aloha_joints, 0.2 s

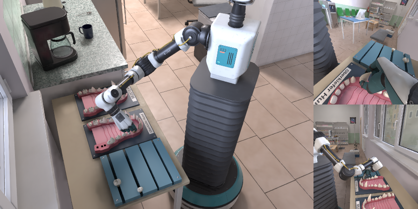R joints 9 46 86 91 -95 -48, 356 -362 42, -36 25 -90, 53 85 2, 6, tips 15 32 124, 16 59 126, 7 45 62, -10 43 56, -22 42 51. Torso joints 400. Base. Camera 1180 159 1145, -65 -31 -69, -42 91 0
[0.165, 0.808, 1.502, 1.585, -1.650, -0.832, 0.06, 0.015, 0.032, 0.124, 0.016, 0.059, 0.126, 0.007, 0.045, 0.062, -0.010, 0.043, 0.056, -0.022, 0.042, 0.051, 0.400, 0.000, 0.000, 0.000]

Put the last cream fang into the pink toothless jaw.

[0.166, 0.796, 1.485, 1.571, -1.650, -0.848, 0.00, 0.016, 0.041, 0.122, 0.017, 0.050, 0.123, 0.007, 0.045, 0.062, -0.011, 0.044, 0.055, -0.022, 0.042, 0.051, 0.400, 0.000, 0.000, 0.000]
